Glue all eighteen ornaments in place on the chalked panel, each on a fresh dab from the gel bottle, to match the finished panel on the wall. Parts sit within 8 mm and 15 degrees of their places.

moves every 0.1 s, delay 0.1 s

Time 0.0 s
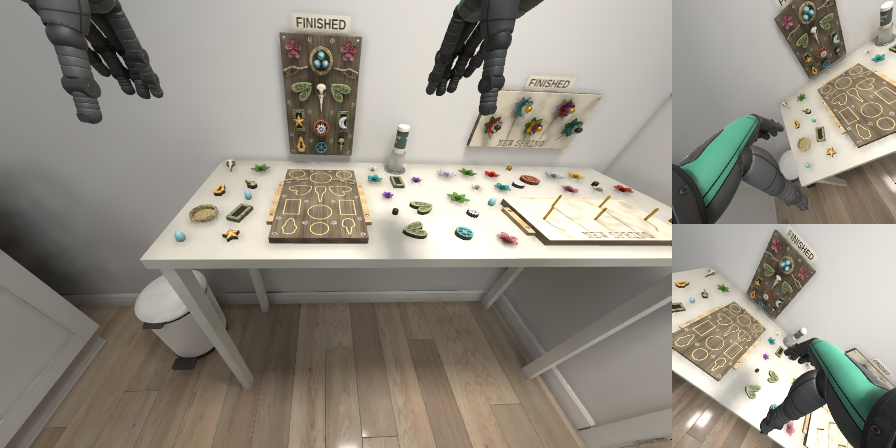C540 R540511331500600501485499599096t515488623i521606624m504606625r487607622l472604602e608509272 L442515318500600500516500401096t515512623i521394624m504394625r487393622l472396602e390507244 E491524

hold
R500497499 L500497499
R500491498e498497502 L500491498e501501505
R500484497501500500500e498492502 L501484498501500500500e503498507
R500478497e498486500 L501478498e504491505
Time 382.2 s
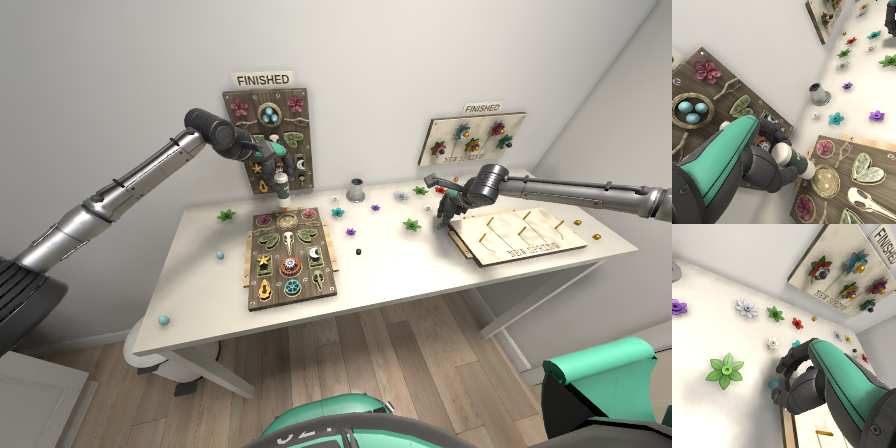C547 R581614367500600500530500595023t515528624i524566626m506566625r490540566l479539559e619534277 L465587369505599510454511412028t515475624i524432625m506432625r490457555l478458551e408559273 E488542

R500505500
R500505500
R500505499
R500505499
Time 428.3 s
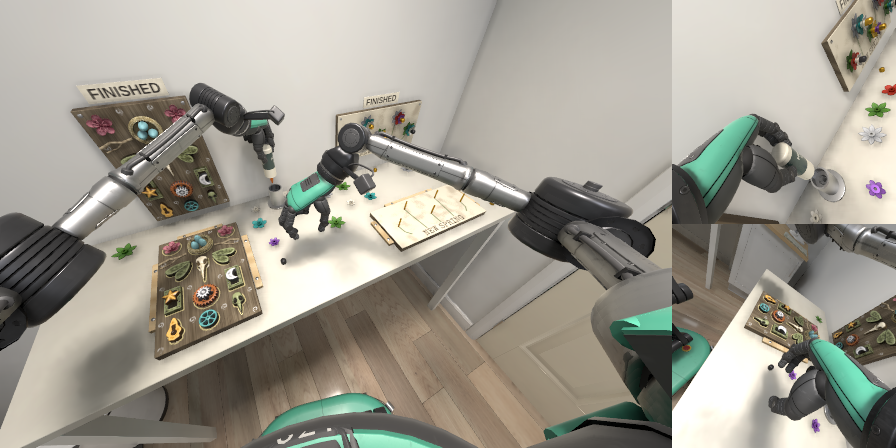C547 R486595336500600500404500472045t515517625i524576625m506576625r490540566l478539559e581555305 L452579391501598520495520402028t515475624i524432626m506432625r490457555l478458551e419553280 E488542

hold
hold
L500505499
L501511499
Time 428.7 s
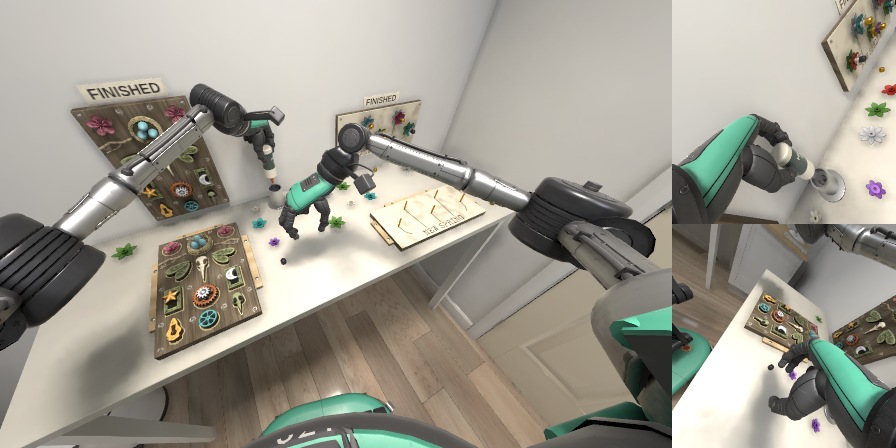C547 R486595336500600500404500472045t515517625i524576625m506576625r490540566l478539559e581555305 L452580391501598520495520402028t515475624i524432625m506432625r490457555l478458551e418553280 E488542

L501515499
L501517500
L500518500
L500517500
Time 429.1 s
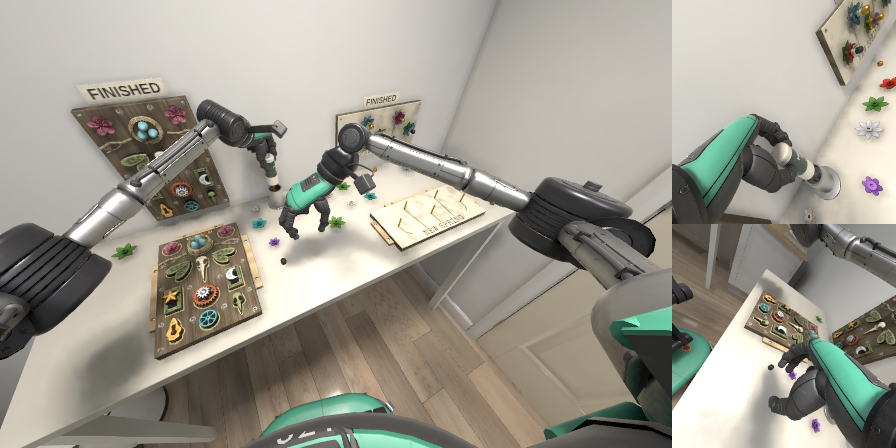C547 R486595336500600500404500472045t515517625i524576625m506576625r490540566l478539559e581555305 L452587391501598520495520402028t515475624i524432625m506432625r490457555l478458551e419556279 E488542

L500514499
L500510499
L500507500
L500507500t501493499i499503499m500503499
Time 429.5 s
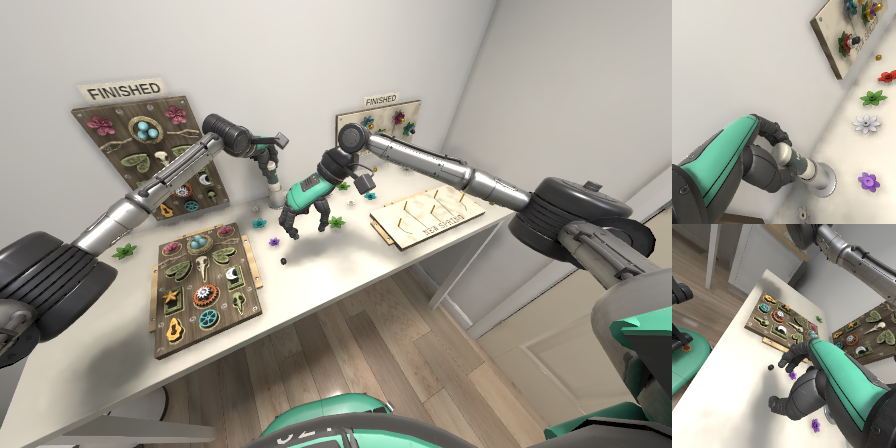C547 R486595336500600500404500472045t515517625i524576625m506576625r490540566l478539559e581555305 L452592391501598520495520402027t515474624i524432625m506432625r490457555l478458551e419559279 E488542

L500503500t500498500i500501500m500501500
Lt500501500i500499500m500499500
Lt500501500
Lt500501500i500498500m500498500
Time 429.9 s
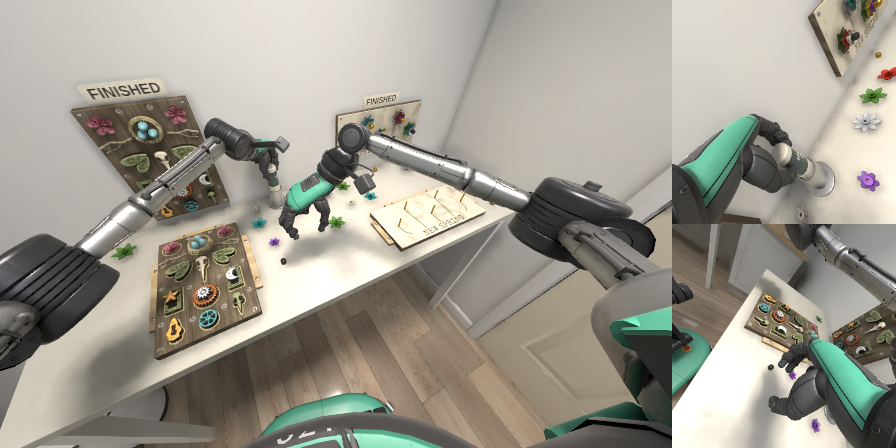C547 R486595336500600500404500472045t515517625i524576625m506576625r490540566l478539559e581555305 L452594391501598520495520402030t515476625i524432626m506430626r490457555l478458551e420560278 E488542

Lt500502500i500497500m500498500
L500500500t500505500i500493500m500495500r500501501l500501501
Lt500506500m500495500r500501502l500500503
Lr500501505l500501503
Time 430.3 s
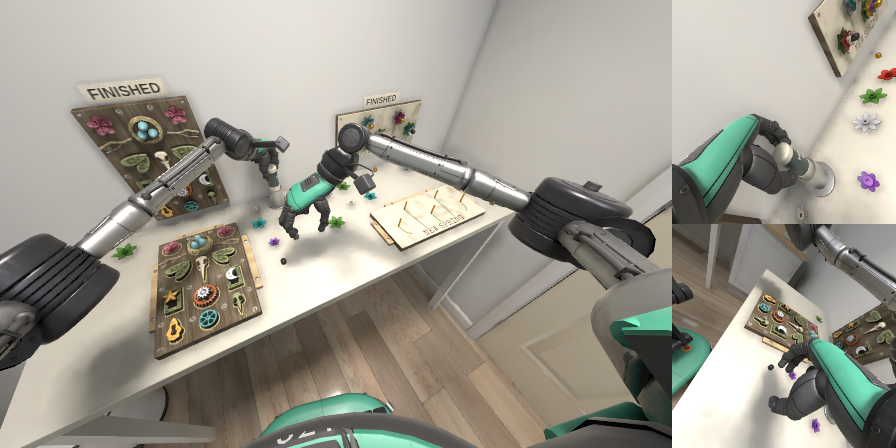C547 R486595336500600500404500472045t515517625i524576625m506576625r490540566l478539559e581555305 L452594391501598520495520402038t514480625i524426626m506426626r490458556l478459552e420560279 E488542

Li499499500r500501504l501502506
Lr500501506
Lr500501505l500500503
Lr500501504l500500502
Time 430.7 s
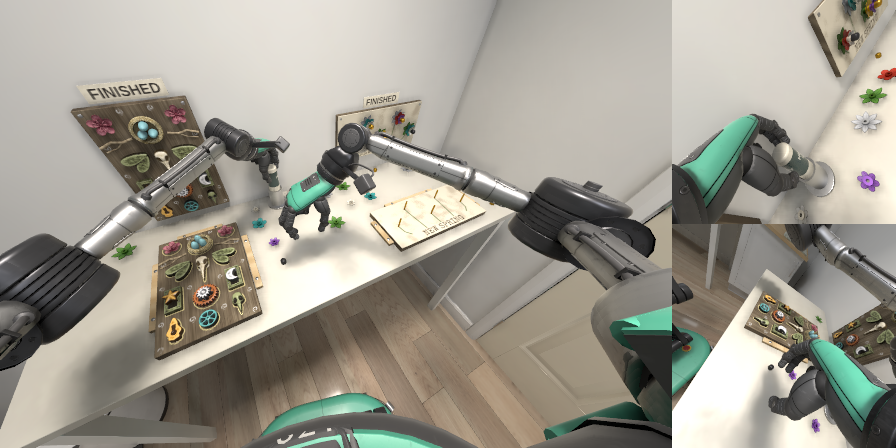C547 R486595336500600500404500472045t515517625i524576625m506576625r490540566l478539559e581555305 L452594391501598520495520402044t514483625i524424626m506424626r490459563l479461558e420560279 E488542

Lr500500502
hold
Lr500500501
hold
L500498500
L500492500
L500483500
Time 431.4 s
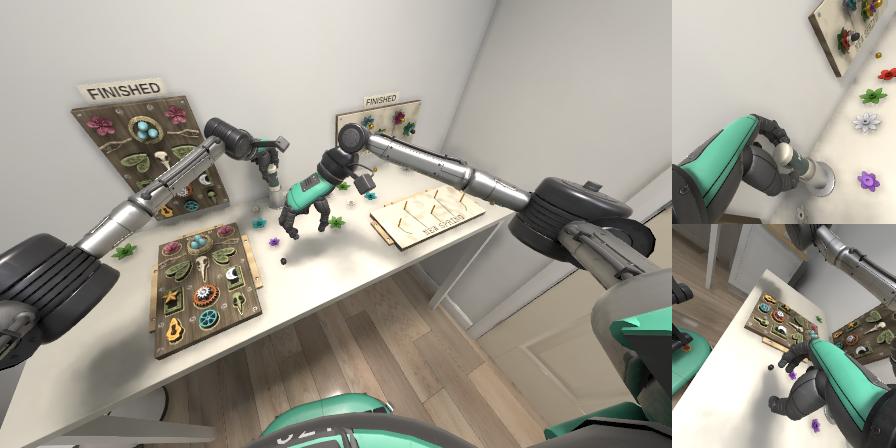C547 R486595336500600500404500472045t515517625i524576625m506576625r490540566l478539559e581555305 L452593391501598520495520402044t514483625i524424626m506424626r490460566l478461559e420560279 E488542

L500471499
L500462499e497482505
L500467500
L500478500
